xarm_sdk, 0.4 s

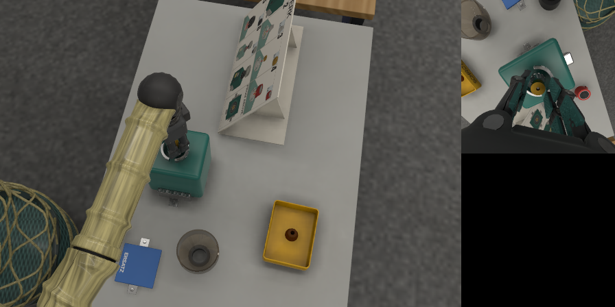R 749 94 212, 0 1 -100, -54 84 1, 35. Camera 868 -387 1275, 1 39 -92, 100 -3 0
arm.set_servo_cartesian([748.7, 93.9, 211.5, 179.6, 0.4, -147.5])
arm.set_gripper_position(266)

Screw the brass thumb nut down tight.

arm.set_servo_cartesian([748.9, 93.9, 211.3, 179.6, 0.4, -147.4])
arm.set_gripper_position(107)
